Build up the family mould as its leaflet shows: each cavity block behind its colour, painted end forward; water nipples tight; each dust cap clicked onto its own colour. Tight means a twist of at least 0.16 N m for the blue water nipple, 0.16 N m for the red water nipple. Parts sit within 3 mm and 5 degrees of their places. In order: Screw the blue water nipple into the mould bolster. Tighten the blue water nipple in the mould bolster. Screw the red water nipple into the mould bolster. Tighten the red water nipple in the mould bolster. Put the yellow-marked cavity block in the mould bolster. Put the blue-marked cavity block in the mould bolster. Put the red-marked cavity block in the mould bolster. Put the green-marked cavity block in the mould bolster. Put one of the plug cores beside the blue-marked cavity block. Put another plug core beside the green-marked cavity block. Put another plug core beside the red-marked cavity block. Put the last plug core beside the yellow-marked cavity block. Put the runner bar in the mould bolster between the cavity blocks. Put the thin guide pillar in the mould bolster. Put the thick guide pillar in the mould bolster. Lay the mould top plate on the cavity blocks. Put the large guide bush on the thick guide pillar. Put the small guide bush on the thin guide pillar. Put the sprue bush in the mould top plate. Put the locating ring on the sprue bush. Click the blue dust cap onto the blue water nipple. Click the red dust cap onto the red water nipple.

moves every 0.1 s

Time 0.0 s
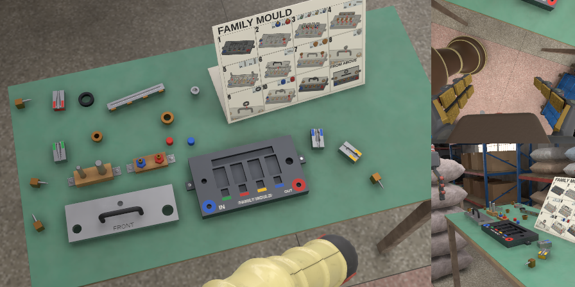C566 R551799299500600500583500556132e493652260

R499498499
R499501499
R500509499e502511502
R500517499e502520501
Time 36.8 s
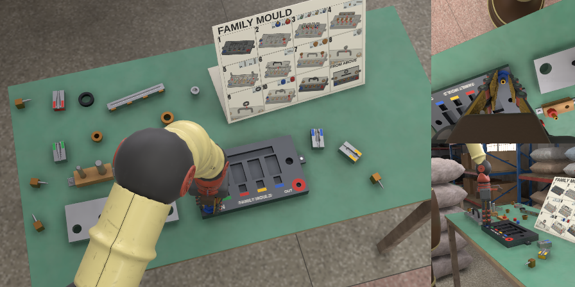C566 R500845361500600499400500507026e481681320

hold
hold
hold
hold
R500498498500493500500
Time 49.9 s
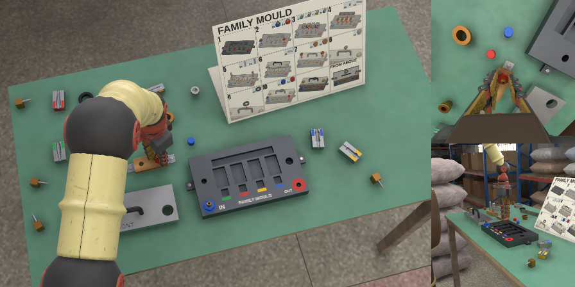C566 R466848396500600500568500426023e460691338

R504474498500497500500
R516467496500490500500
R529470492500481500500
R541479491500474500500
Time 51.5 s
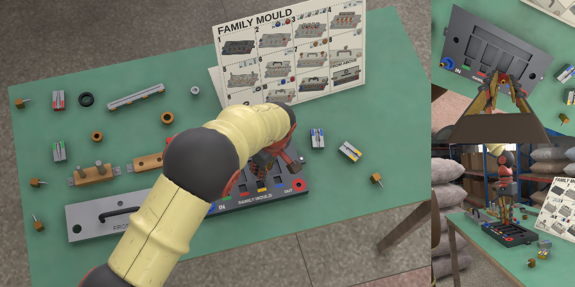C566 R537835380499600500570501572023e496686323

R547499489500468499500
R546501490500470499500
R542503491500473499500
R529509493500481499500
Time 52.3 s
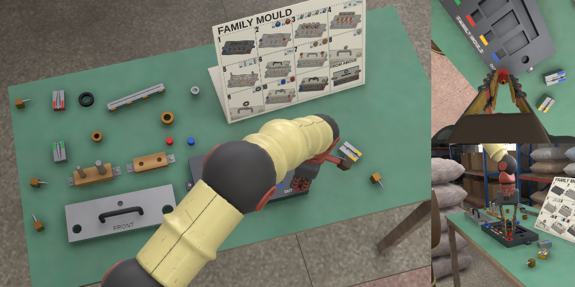C566 R559840376501600499528500596023e510694321

hold
hold
hold
R500503499501500500500
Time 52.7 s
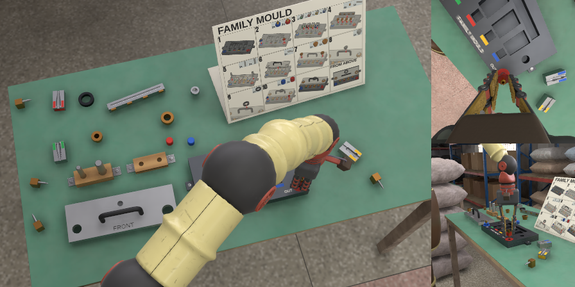C566 R559840376501600500528500596023e510695321

R500508499
R500509498
R500506499
R500503499
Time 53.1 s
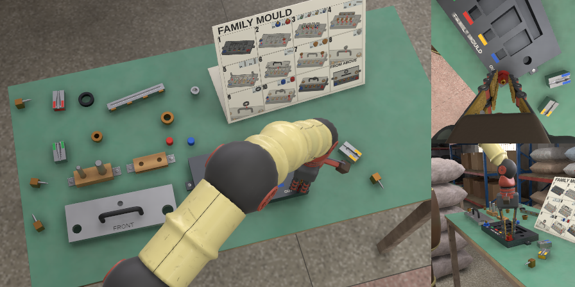C566 R559844375500600500528500596023e511697322

hold
hold
R500501499501513500500
R500500499501529500500
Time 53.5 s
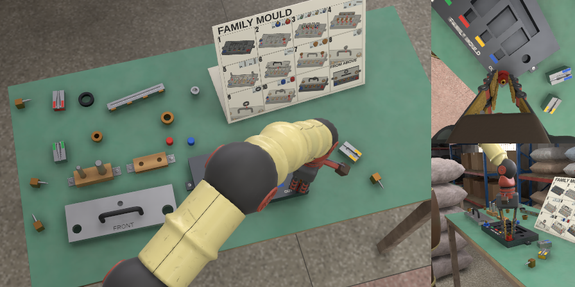C566 R559844375500600500541500591023e511697322

R500500499501543500500
R500500498501553500500
R500500498500557500500
R500500498500558500500
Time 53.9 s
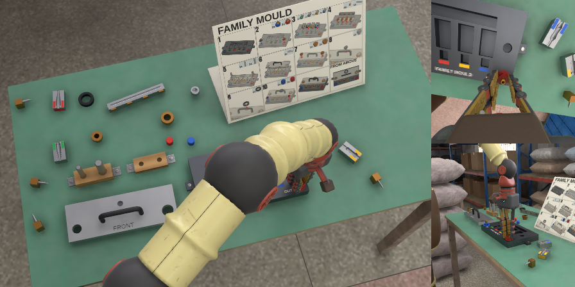C566 R559844376500600500593500537023e511697322

R500500498501559500500
R500500498500559500500
R500500498500558500500
R500500498501558500500
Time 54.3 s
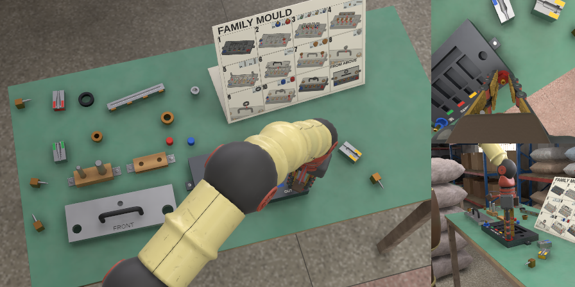C566 R559844376501600500588500453023e511697322

R500500498501559501500
R499500498500559501500
R499499499500558501500
R499499499501558500500
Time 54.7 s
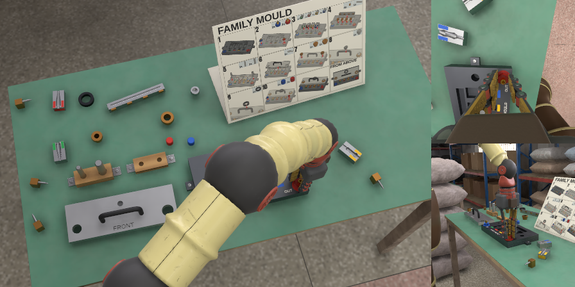C566 R559844375500600500532500405023e511697322

R499499499501559500500
R499499499501558501500
R500499499501558501500
R500499499501558501500
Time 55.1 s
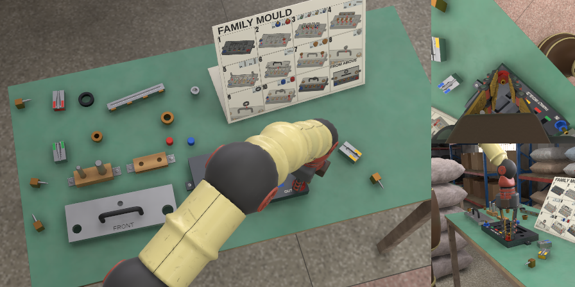C566 R559844375500600500439500421023e511697322

R500499499501558500500
R500499499500558500500
R500499500501557501500
R500499500501555500500
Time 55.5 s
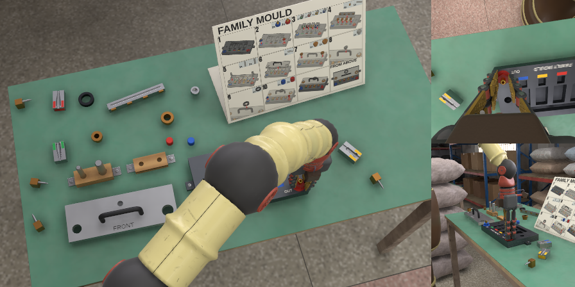C566 R559844375500600500400500495023e511697322

R500499500500546500500
R500499500501534500500
R500499500501519500500
hold
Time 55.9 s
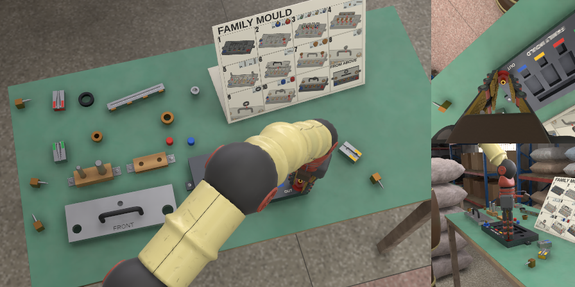C566 R559844375500600500407500536023e511697322

hold
hold
R500499500500500500511
hold
hold
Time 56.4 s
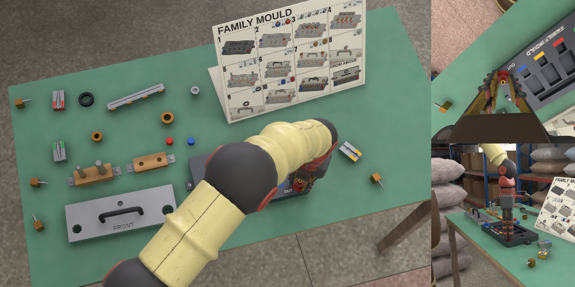C566 R559844375500600500407500537023e511697322

R500499500501499500500
hold
hold
hold
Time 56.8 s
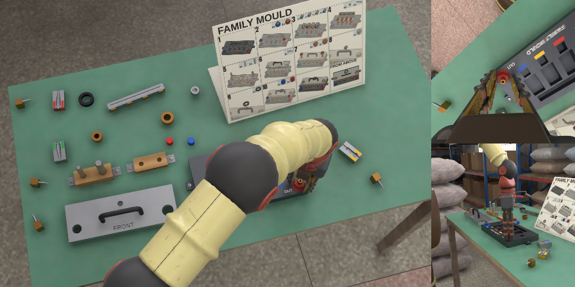C566 R559844376500600500407500537034e511697322

hold
R500498498500492500500
R500497498500480500500
R500497498499465500500
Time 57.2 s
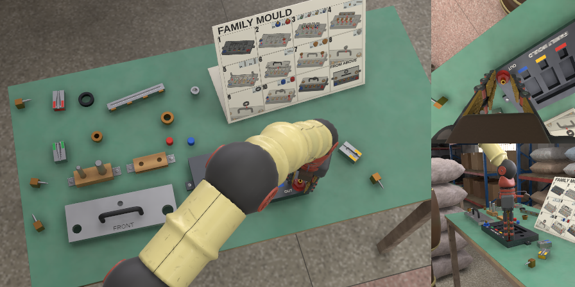C566 R559844376500600500403500523034e511697322

R500497499499452500500
R499498499500445500500
R499498499500443500500
R500498498500442500500
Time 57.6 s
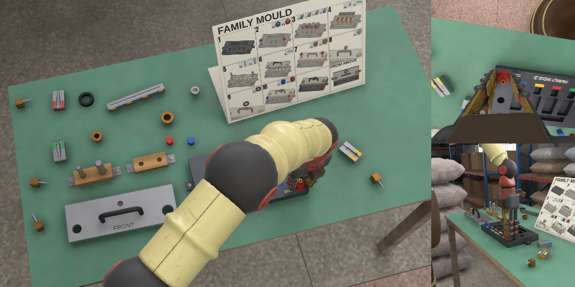C566 R559844376500600500409500458034e511697322

R500498499500442500500
R500498498500442500500
R500498499500442500500
R500498499500443500500
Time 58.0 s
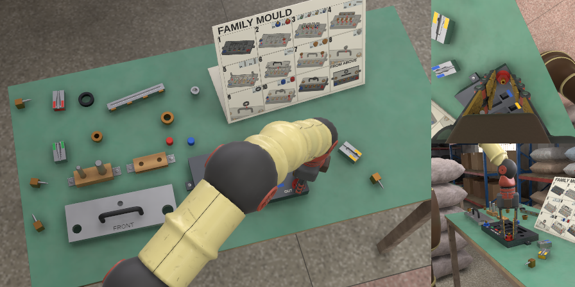C566 R559844376501600500485500401034e511697322

R500498499500443500500
R500498498500442500500
R500498498500442500500
R499498499500443500500
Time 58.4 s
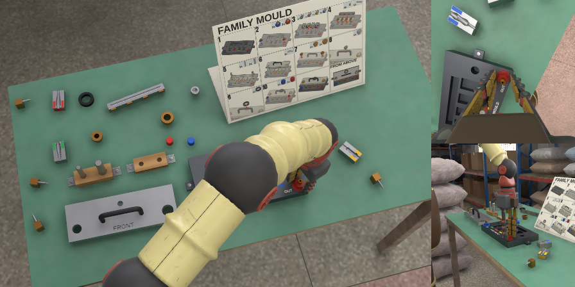C566 R559844375501600500565499424034e511697322

R499498499500443500500
R500498499499442500500
R500499499499442500500
R500499499500442500500
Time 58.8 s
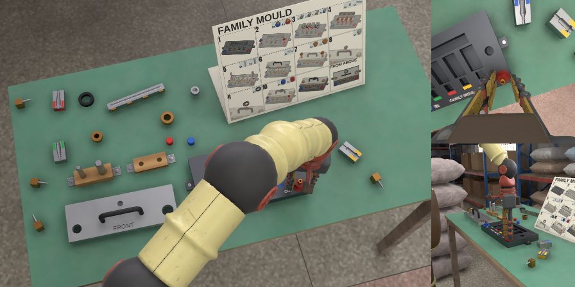C566 R559844376501600499600499500034e511697323

R499498498500442500500
R500498498500443500500
R500498499500443500500
R500498499500442500500
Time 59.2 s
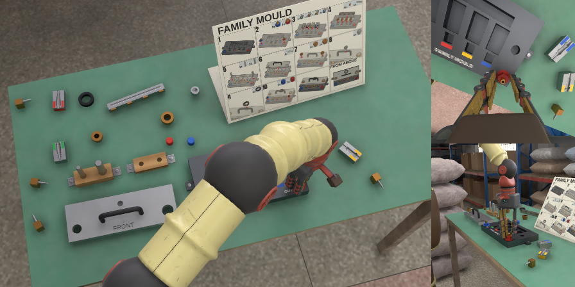C566 R559844375501600499565500576034e511697322

R499498499500442500500
R499498499500449500500
R500498498500460500500
R500498498500474500480
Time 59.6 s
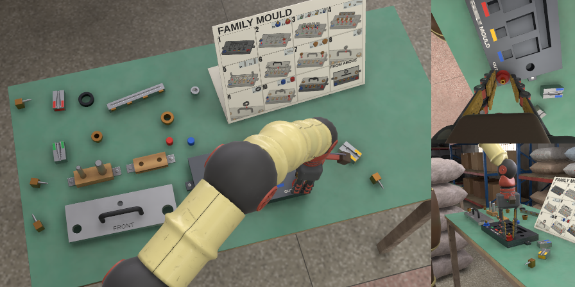C566 R559844376501600499495501600034e511697322

R500498499500488500500
hold
hold
hold
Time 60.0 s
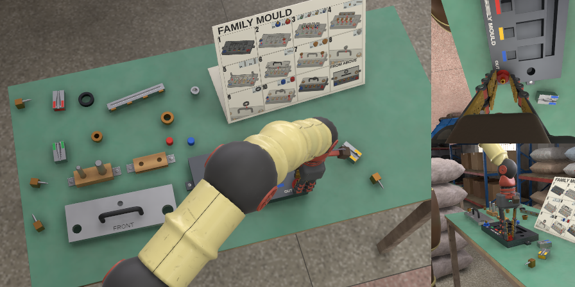C566 R559843376501600499485501599029e511697322

hold
hold
hold
hold
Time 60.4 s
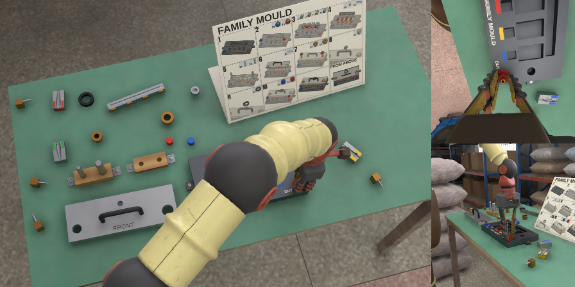C566 R559844375501600499485501599023e511697322

hold
R499499499501508500500
R499499499501521500500
R499499499500535500500
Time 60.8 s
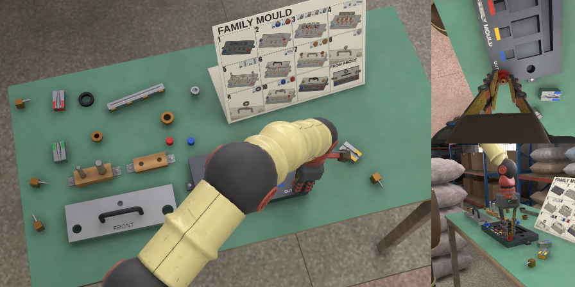C566 R559844375501600499499501600023e511697322

R499499499501548500500
R499499499501555500500
R499499499501558500500
R500499499501558500500
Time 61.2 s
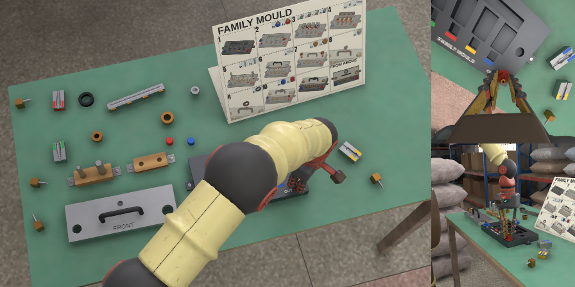C566 R559844375501600499569500572023e511697322

R500499499501558500500
R500499500501558500500
R500499500501558499500
R500499500501558499500
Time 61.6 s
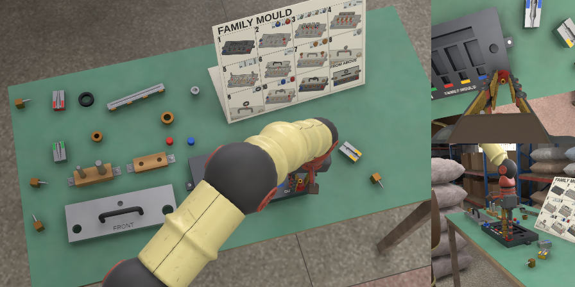C566 R559844375500600499600500493023e511697322

R500499500501558499500
R500499500501558499500
R501499499501558499500
R501499499501558499500
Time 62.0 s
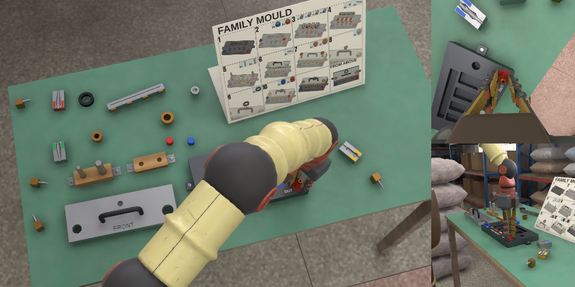C566 R559844375500600499559499420023e511698322

R501499499500558499500
R501499499500557499500
R501499499500557499500
R501499499500558499500
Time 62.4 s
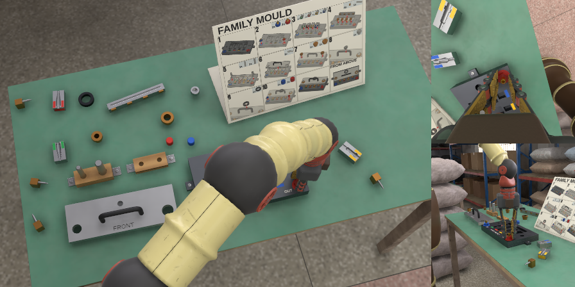C566 R559844376500600499489499401023e511698322

R501499499500558499500
R501499498500558499500
R501499498500558499500
R500499498500558499500
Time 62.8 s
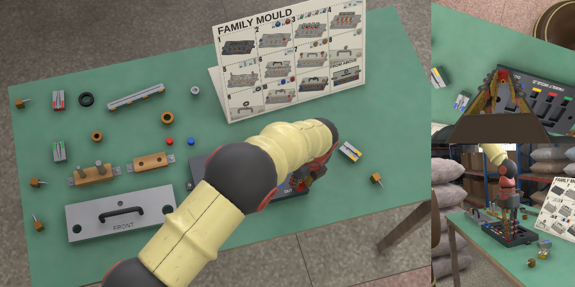C566 R559844376500600500417500445023e511698322

R500499498500558499500
R500499498500552499500
R500499498500541499500
R500499498500526499500
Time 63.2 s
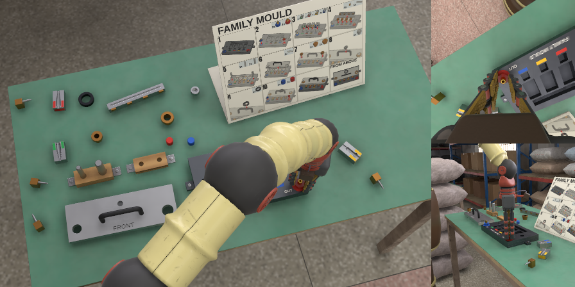C566 R559844376500600500404500528023e511697322

R500499498500511499500
Re505500507
hold
hold
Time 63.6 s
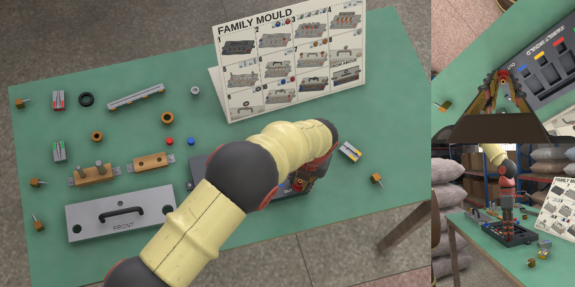C566 R559844376500600500407500537023e511697322

hold
R500499498499500500511
hold
R500499498500500499500
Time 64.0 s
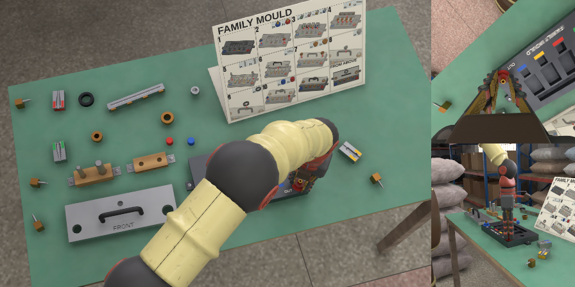C566 R559844376500600500407500537023e511697323

hold
hold
hold
hold
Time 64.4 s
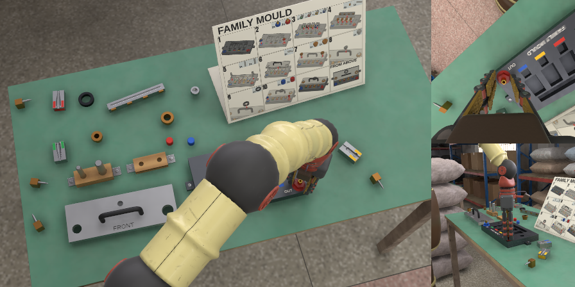C566 R559844375501600500407501537034e511697323

hold
R499498499500493500500
R499498499500480500500
R500498499500465500500
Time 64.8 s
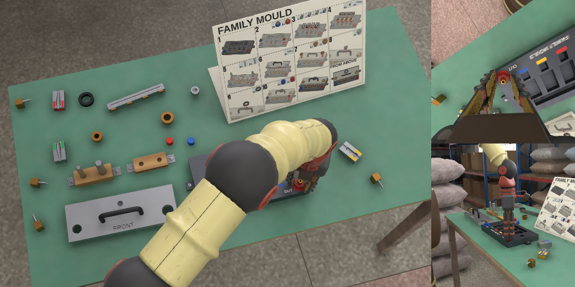C566 R559844376501600500401501517034e511697323

R500498498500452500500
R500498498500445500500
R500498499500442500500
R500498499500442500500
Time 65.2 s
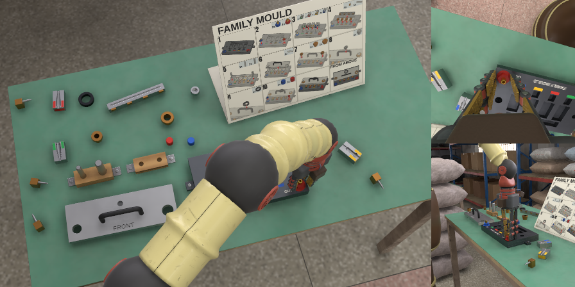C566 R559844376501600500420501439034e511697323

R499498499499442500500
R499498498499442500500
R500498499500443500500
R500498498500443500500
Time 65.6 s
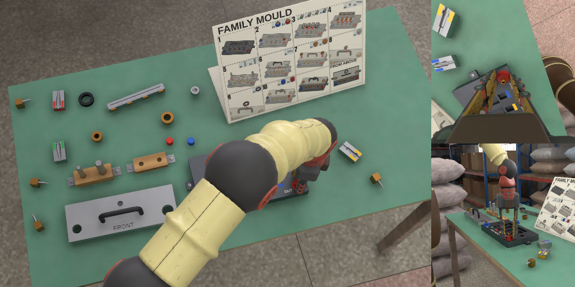C566 R559844376501600500484500401034e511697323

R500498498500442500500
R500499499500442501500
R500499499499442500500
R500499499500443500500
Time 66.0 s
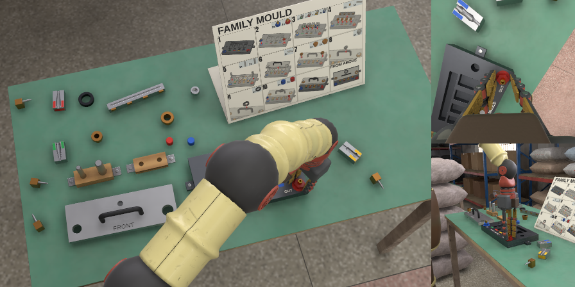C566 R559844375501600499565499424034e511697323

R499498499500443500500
R500498498500442500500
R500498499500442500500
R500498499500442500500
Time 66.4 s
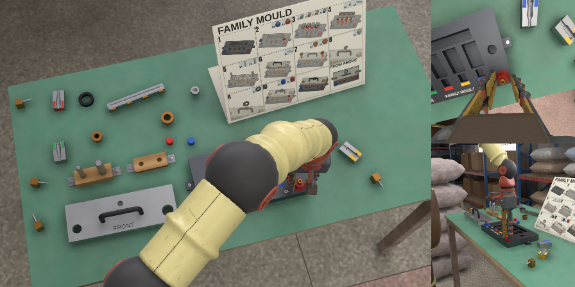C566 R559844375501600500599499511034e511697323

R499498499500442500500
R499498499500443500500
R500498499500443500500
R500498499500442500500
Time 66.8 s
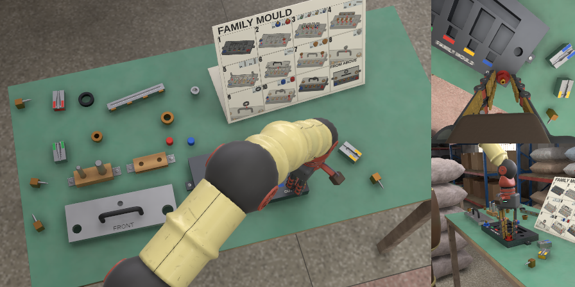C566 R559844376500600500556500583034e511697323

R500498498500442500500
R500498498500449500500
R500498499500460500500
R499498499500474500480
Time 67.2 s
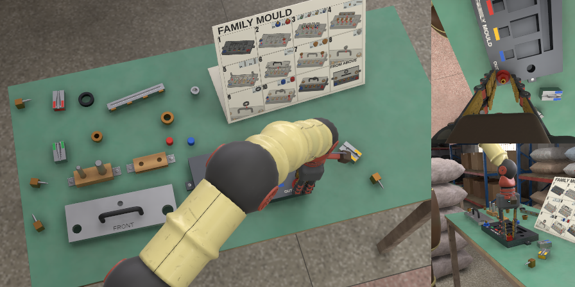C566 R559844375500600499491501600034e511697323

R499498499500489500500
hold
hold
hold
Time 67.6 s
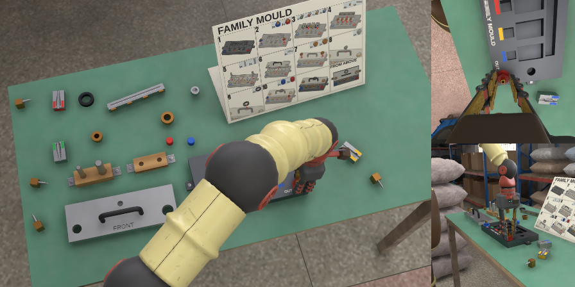C566 R559844375500600499486501599025e511697323

hold
hold
hold
hold
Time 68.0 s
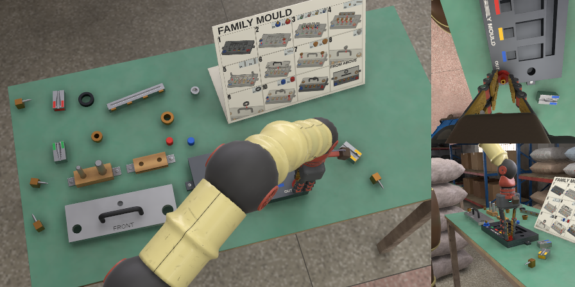C566 R559844375500600499486501599023e511697323

hold
R500499499500507500500
R500499499500520499500
R500499499501535499500
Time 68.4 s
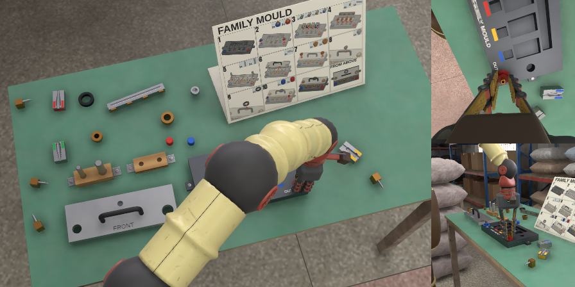C566 R559844375501600499506501600023e511697323

R500499499501548500500
R500499499500555500500
R500499499500557500500
R500499499501557499500
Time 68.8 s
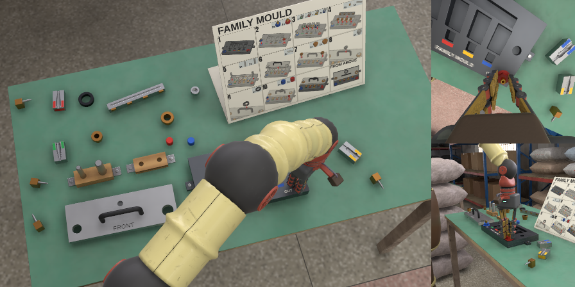C566 R559844375500600499577500564023e511697323

R500499499501558499500
R500499499501558500500
R500499499501558499500
R500499499501558499500
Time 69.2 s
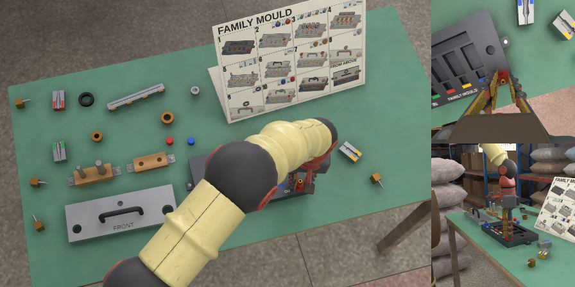C566 R559844375500600499598499482023e511697323

R500499499501558499500
R500499499501558499500
R500499499501557499500
R500499499500557499500
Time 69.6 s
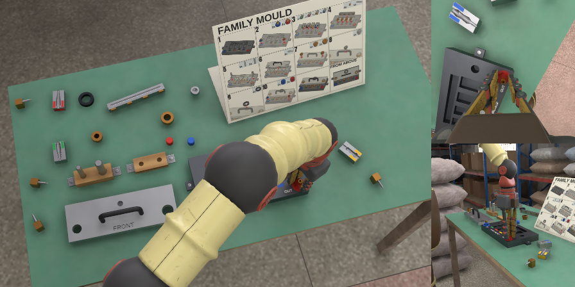C566 R559844375500600499551499414023e511697323

R500499499500558499500
R500499499501558499500
R500499499501558499500
R500499499500558499500
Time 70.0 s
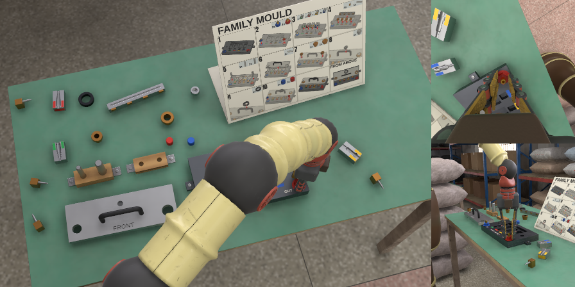C566 R559844376500600499467500406023e511698323

R500499499500558499500
R500499498501557499500
R500499498501557499500
R500499498500558499500
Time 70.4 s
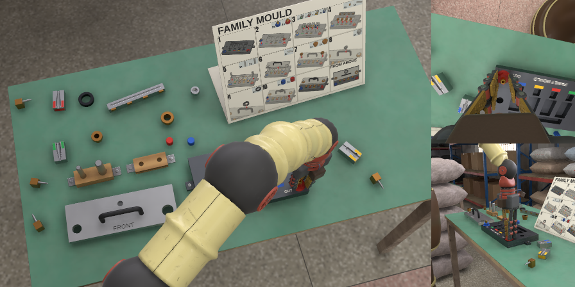C566 R559844376500600500407500464023e511698322

R500499498500558499500
R500499498500552499500
R500499499500541499500
R500499499500526499500
